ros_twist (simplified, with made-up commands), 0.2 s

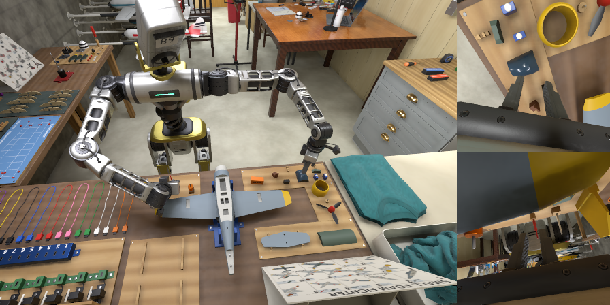R 317 -27 63, -77 1 -64, -2 -100 0, 20. L 331 574 92, 2 -6 -100, 83 -56 5, 33. Base. Camera 913 159 851, -68 8 -72, 12 99 0

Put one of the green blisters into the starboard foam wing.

right_twist: {linear: {x: 0.000, y: 0.000, z: 0.000}, angular: {x: 0.00, y: 0.00, z: 0.00}}
right_gripper: {position: 0.020}
left_twist: {linear: {x: -0.067, y: 0.180, z: -0.021}, angular: {x: 0.09, y: 0.06, z: 0.66}}
left_gripper: {position: 0.030}
cmd_vel: {linear: {x: 0.000, y: 0.000}, angular: {z: 0.00}}
